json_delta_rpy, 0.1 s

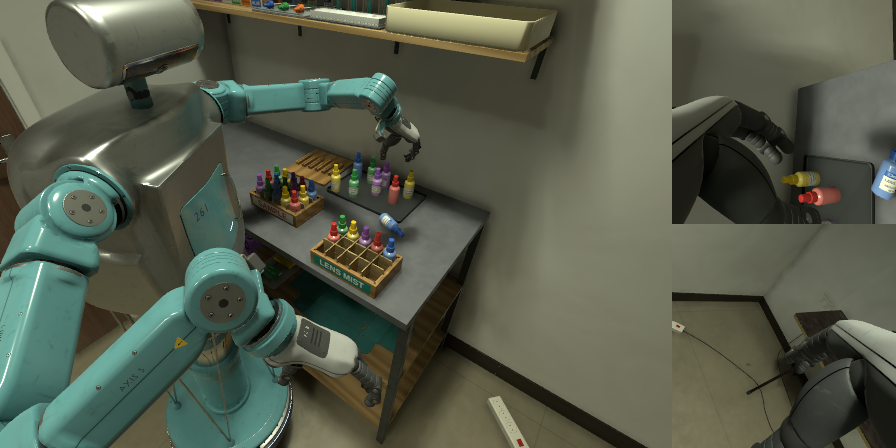R 439 -348 287, 0 0 -100, 100 0 0, 96, tips 15 -12 123, 21 106 124, 4 106 125. L 527 321 292, -20 32 -93, -94 -33 9, 56, tips 15 -11 124, 24 -82 125, 6 -82 125. Base. Camera 478 -581 752, -10 78 -62, 99 14 1

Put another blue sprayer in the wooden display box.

{"left": {"position": {"x": 3.0, "y": 9.9, "z": -25.6}, "rotation": {"roll": 0.8, "pitch": 0.9, "yaw": 4.1}}}
